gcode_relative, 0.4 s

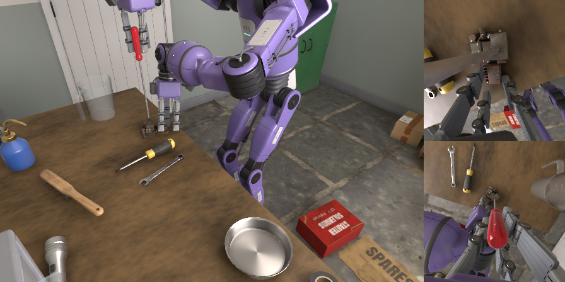R 511 10 312, 1 1 -100, 12 -99 0, 18. L 470 52 27, 19 15 -97, -31 -93 -20, 30. Camera 844 865 612, -46 -65 -60, -82 57 0

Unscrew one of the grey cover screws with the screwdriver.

T1 G91 G1 X6.2 Y-8.6 Z0.0 A0.5 B0.1 C49.2 S0.0
T2 G91 G1 X0.0 Y0.0 Z0.0 A0.0 B0.0 C0.0 S24.2
